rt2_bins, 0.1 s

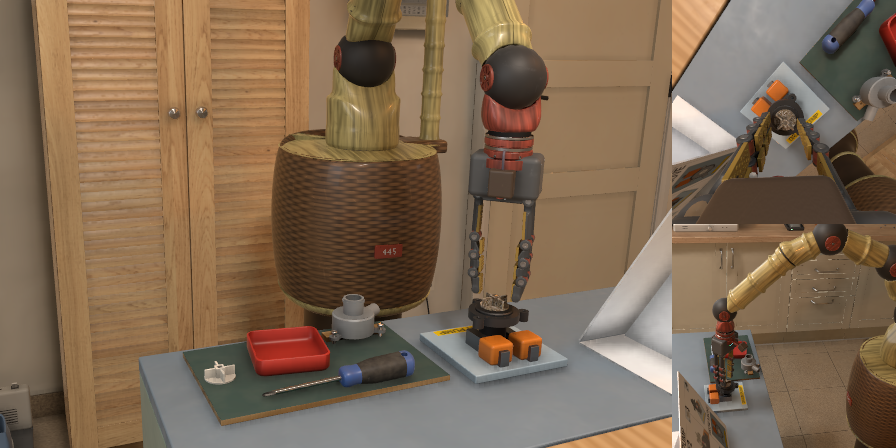R 677 -37 112, -1 1 -100, -65 -76 0, 42. Base. Camera 1520 -568 445, -91 32 -26, 32 95 2

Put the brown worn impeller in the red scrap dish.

0 128 128 125 128 128 128 173 128 128 128
